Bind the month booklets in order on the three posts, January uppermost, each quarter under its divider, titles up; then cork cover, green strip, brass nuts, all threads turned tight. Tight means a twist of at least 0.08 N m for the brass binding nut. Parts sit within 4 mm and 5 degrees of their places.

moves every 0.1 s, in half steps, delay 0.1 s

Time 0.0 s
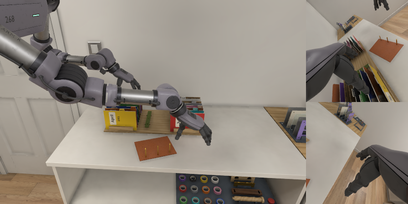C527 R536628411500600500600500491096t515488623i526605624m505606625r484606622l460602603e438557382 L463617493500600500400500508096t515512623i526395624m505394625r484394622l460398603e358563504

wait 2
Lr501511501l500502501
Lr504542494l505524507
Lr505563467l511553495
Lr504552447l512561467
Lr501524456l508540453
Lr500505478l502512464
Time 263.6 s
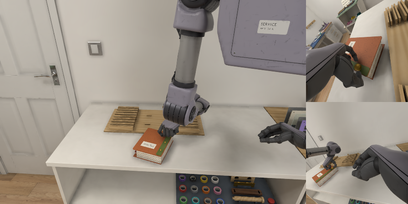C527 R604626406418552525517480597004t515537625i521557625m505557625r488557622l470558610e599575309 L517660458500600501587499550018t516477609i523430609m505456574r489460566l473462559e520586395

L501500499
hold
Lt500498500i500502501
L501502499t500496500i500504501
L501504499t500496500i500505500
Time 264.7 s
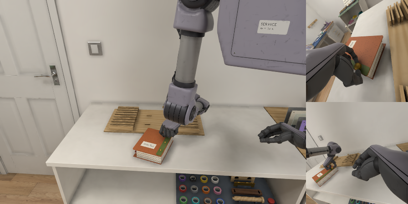C527 R604626406418552525516480597004t515537625i521557625m505557625r488557622l470558610e600575309 L518661457500600500587500550009t516471609i522438610m505456574r489460566l473462559e520586396

Lt500496497i499506496m500500498r500500498l500500499
L500502500500502500500t501491496i499511494m500500497r500500497l500500497
Lt501489495i499512493m500500497
L501500501500508500500m500500497r500500497
L501500501500526500500t502489496i499511494m500500497r500500497l500500498
L501500501500550500500i499512494m500500497l500500498
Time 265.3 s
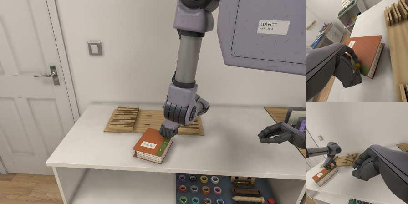C527 R604626406418552524516480597004t515537625i521557625m505557625r488557622l470558610e600575309 L517661457500600500591500542007t515470607i522440609m505456570r489460562l473462556e521586394

L499500501500578500500t502489496m500500497r500500497l500500498
L499500501501596499500i499513494m500500497l500499498
L500500503501602499500m500500497r500499497l500499498
L500500503500604500500
L500500503500606500500t503489496m500500497r500499498l500499498
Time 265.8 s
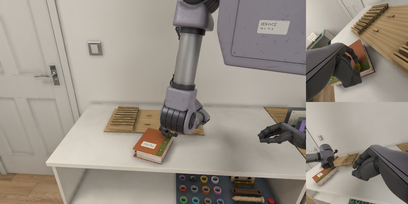C527 R604626406418552524516480597004t515537625i521557625m505557625r488557622l470558610e600575309 L517661458500600500595500468007t514470608i522440610m505456566r488459558l473461553e517583379

L500500503501606499500
L502500504501606499500
L503502503501606499500m500499499r500499499l500499499
L503502503500606497500
L503500503500602497500
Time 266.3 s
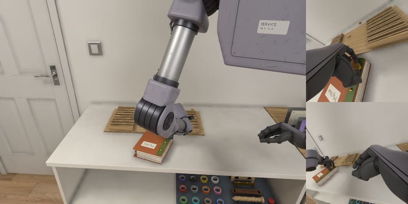C527 R604626406418552524516480597004t515537625i521557625m505557625r488557622l470558610e600575309 L517661458500600499525500403006t515470608i522441610m505456563r488458556l472460551e499575368

L501498501501588499500
L501498501501576499500
L501500501500570500500
L501500501500570500500
L501500501500574500500
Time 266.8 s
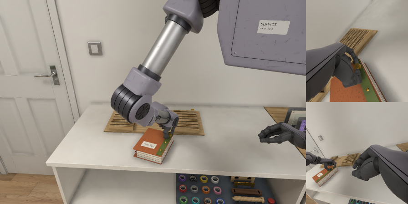C527 R604626406418552525516480597004t515537625i521557625m505557625r488557622l470558610e600575309 L517661459500600500450500413007t515470608i522441610m505455563r488458556l472460551e483568374

L503500500500576500500
L503500500497582500500
L503500500497594500500
L504498498499600499500
L503498497499606499500
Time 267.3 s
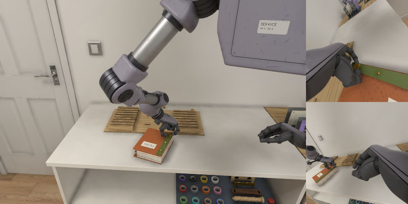C527 R604626406418552525517480597004t515537625i521557625m505557625r488557622l470558610e599575309 L518661459499600501404500473007t515470608i522441610m505455563r488458556l472460551e471563393

L503500497497608500500
L503500497497608500500
L501500496497604500500
L501500496497606503500
L501500496497598503500
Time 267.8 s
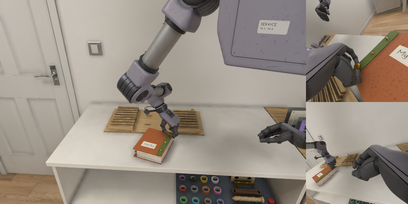C527 R604626406419552525517480597004t515537625i521557625m505557625r488557622l470558610e599575309 L519661459501600502425500566007t515470608i522441610m505455563r488458556l472460551e482571409

L500498497497574503500
L499498499497548503500
L499500499497524503500
hold
hold
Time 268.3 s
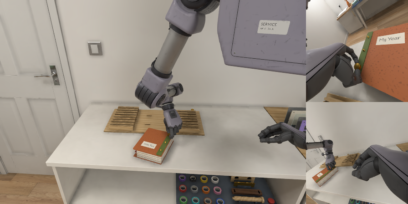C527 R604626406418552525517480597004t515537625i521557625m505557625r488557622l470558610e599575309 L519661458502600500465500594007t515470608i522441610m505455563r488458556l472460551e496578413

hold
L500498500
Lt502493497i500507496
Lt500499500i500501500
L500500500501498501500t500501500i500499500
L500498500
L500496500500488500500t500501499i500500499
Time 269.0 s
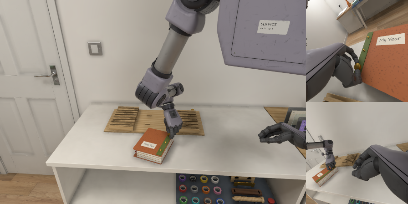C527 R604626406418552525516480597004t515537625i521557625m505557625r488557622l470558610e600575309 L519661458500600500464500593009t515471608i522439611m505455563r488458556l472460551e497578413

L500496500500470500500t500501500i500499500
L499498501500448500500t500504500i500496500
L497498503500420500500t501508500i501490499m500501505r500501504l500502504
L497496503500402500500t501508500m500502507r500502506l500501504
L497498503500396497500t501503500i501495499m500502508r500502507l500501504
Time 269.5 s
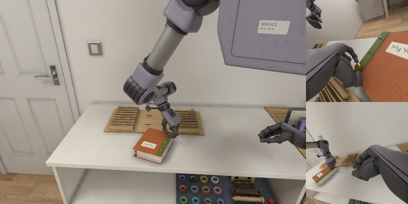C527 R604626406418552524516480597004t515537625i521557625m505557625r488557622l470558610e600575309 L518660459499600500419499558020t515479608i523431609m505457567r488459559l473461554e482571409

L499500501500396497500t500498500m500500506r500501506l500501505
L496500502501394499500i500501500m500499505r500500504
L496500502501396499500l500501504
L497500500501398499500r500500501
L497500500503402500500r500500501
